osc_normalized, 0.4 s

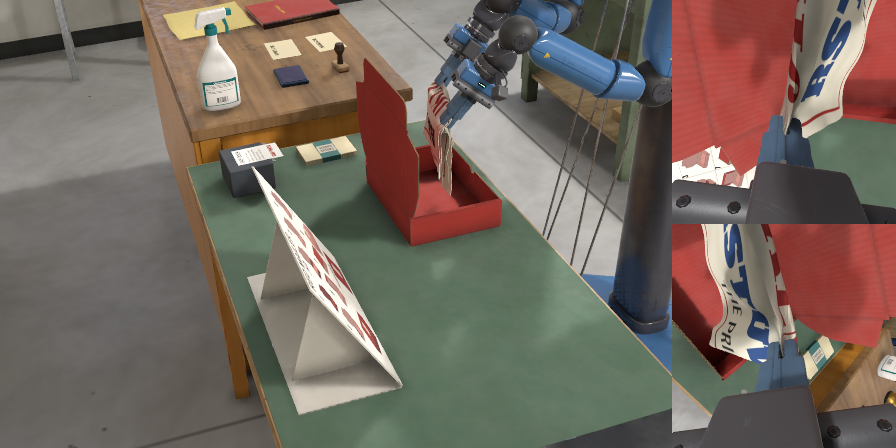R 460 -73 272, 62 -3 -78, 75 -26 61, 3. L 523 102 270, 57 -20 -80, -75 26 -60, 5. Base. Camera 1186 1584 1094, -22 -80 -55, -95 30 -6

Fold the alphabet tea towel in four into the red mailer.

[0.165, -0.081, -0.011, -0.007, -0.047, 0.183, 1.00, 0.038, -0.061, -0.011, -0.009, -0.057, 0.182, 0.88, 0.000, 0.000, 0.000]
